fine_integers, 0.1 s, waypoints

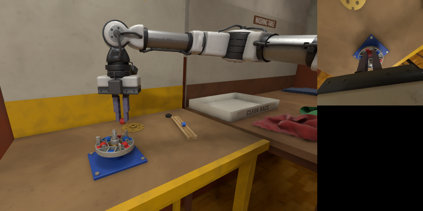R 585 421 111, 1 -1 -100, -25 -97 0, 13. Base. Camera 137 385 265, 95 -16 -26, -17 -99 0
58525,42088,11124,31128,-3922,129,1278,0,0,0

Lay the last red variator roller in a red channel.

56958,43622,9108,31328,-2589,53,979,49,86,-1
